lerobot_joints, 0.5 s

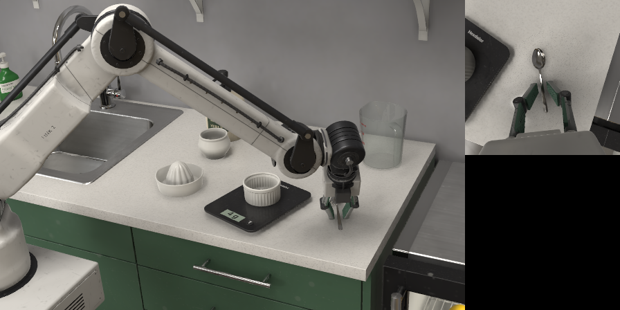R joints 56 49 131 24 87 98, 547 -577 925, 37 18 -91, 44 -90 0, 21. Torso joints 353. Camera -812 -1061 1817, 78 43 -45, 45 -89 -7
{"j1.pos": 55.7, "j2.pos": 49.3, "j3.pos": 130.6, "j4.pos": 24.4, "j5.pos": 86.6, "j6.pos": 97.7, "grip.pos": 17, "t1.pos": 353.3}

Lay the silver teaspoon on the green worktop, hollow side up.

{"j1.pos": 55.7, "j2.pos": 49.3, "j3.pos": 130.6, "j4.pos": 24.4, "j5.pos": 86.6, "j6.pos": 97.7, "grip.pos": 55, "t1.pos": 353.3}
